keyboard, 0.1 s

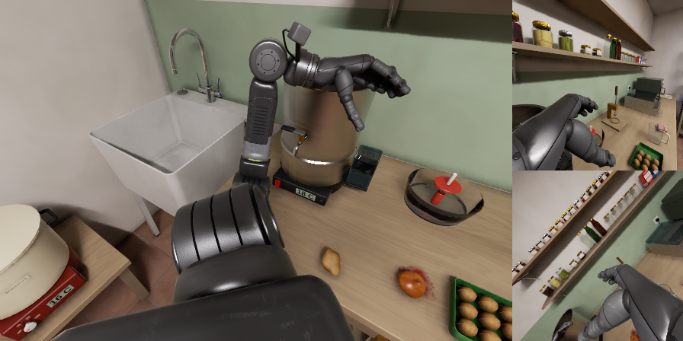R 380 -45 -91, -26 13 96, 97 4 26, 96, tips 15 -12 123, 21 106 124, 4 106 125, -13 107 122, -28 104 102. L 222 201 395, 61 63 -48, -79 42 -44, 90, tips 15 4 125, 21 -100 126, 4 -102 125, -12 -100 122, -28 -100 105. Camera 612, -2 67 74, 100 3 0

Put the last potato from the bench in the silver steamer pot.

L> d1 f20 s6 i3 e2 j1 x4 thumb 0 -3 0 middle 0 -2 0 ring 0 3 0
